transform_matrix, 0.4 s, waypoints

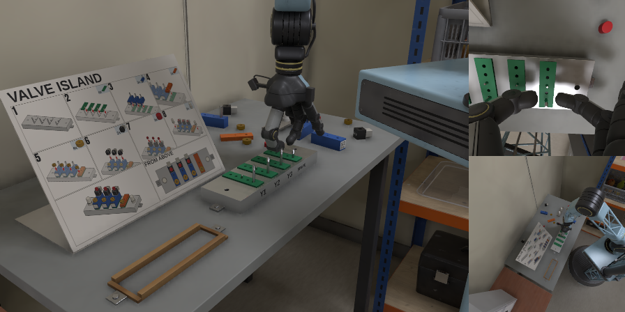R 470 188 58, 1 0 -100, 49 -87 0, 26, tips 0 -26 158, 30 121 160, 0 23 160, -30 121 161. Base. Camera -406 702 460, 84 -37 -39, -40 -91 -1
matrix: 0.873 0.487 0.014 0.470 0.487 -0.874 0.005 0.188 0.014 0.003 -1.000 0.058; gripper: 0.026; thumb: 0.000 -0.026 0.158; index: 0.030 0.121 0.160; middle: 0.000 0.023 0.160; ring: -0.030 0.121 0.161
base: 0.000 0.000 0.000

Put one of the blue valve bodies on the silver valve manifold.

matrix: 0.873 0.487 0.012 0.470 0.487 -0.873 0.002 0.188 0.011 0.004 -1.000 0.078; gripper: 0.027; thumb: 0.000 -0.027 0.158; index: 0.030 0.122 0.158; middle: 0.000 0.024 0.160; ring: -0.030 0.126 0.156
base: 0.001 0.000 0.000
